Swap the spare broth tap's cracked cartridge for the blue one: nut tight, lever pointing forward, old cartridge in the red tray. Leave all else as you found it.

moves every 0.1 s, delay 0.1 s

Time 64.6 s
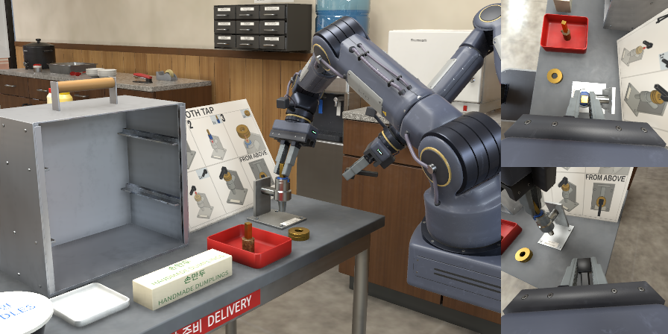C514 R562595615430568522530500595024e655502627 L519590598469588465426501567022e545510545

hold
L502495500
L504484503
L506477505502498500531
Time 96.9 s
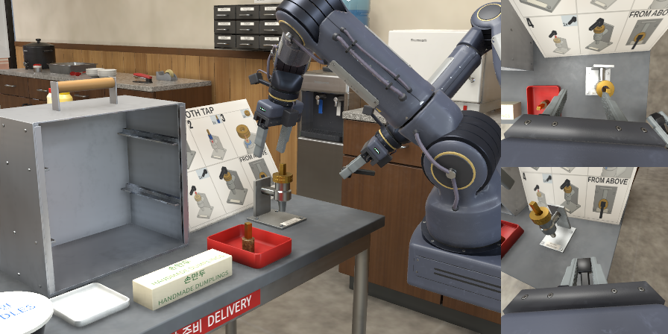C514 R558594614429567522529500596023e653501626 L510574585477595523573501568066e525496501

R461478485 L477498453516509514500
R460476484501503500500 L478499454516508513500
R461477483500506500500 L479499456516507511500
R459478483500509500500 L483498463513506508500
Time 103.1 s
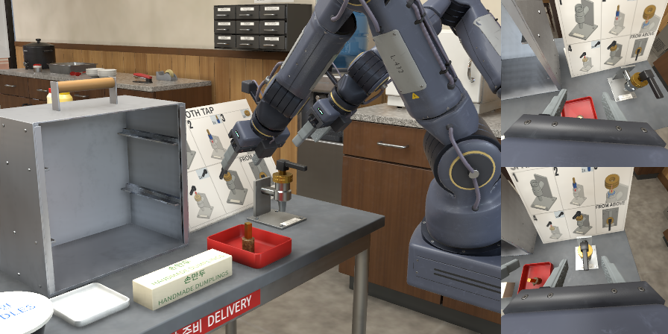C514 R532567588449572547567500574063e619487600 L495573556462571560584500554066e542481467

hold
hold
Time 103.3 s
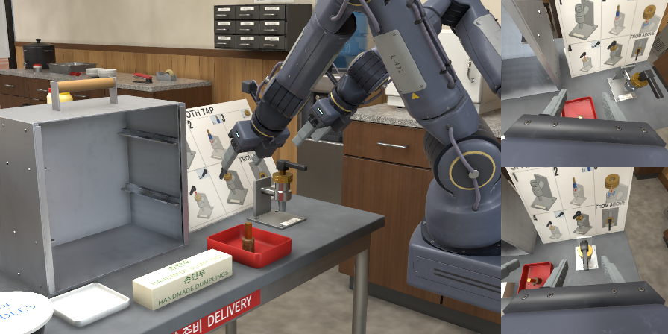C514 R532567588449572547567500574063e619487600 L495573556462571560584500554066e542481467

hold
hold
hold
hold
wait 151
done
